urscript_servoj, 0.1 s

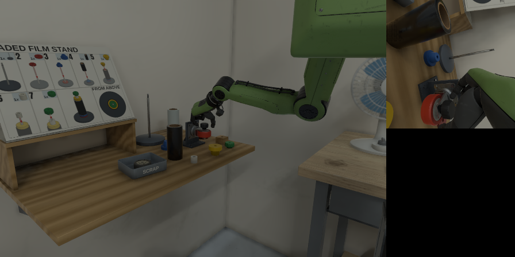R joints 6 29 96 -57 -14, 535 -426 1001, 11 -61 -78, 98 17 1, 35, tips 15 12 124, 15 81 125, 7 43 74, -10 40 66. Torso joints 885. Base. Camera 36 536 1257, 48 -84 -25, -87 -50 0
servoj([0.0968, 0.5109, 1.6711, -1.0030, -0.2475])
rq_move(163)
set_thumb([0.015, 0.012, 0.124])
set_index([0.015, 0.081, 0.125])
set_middle([0.007, 0.043, 0.074])
set_ring([-0.010, 0.040, 0.066])
set_torso([0.885])
set_base([0.000, 0.000, 0.0000])

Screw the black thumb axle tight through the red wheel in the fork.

servoj([0.0215, 0.5294, 1.6924, -0.8405, -0.3941])
set_base([0.000, 0.000, 0.0005])
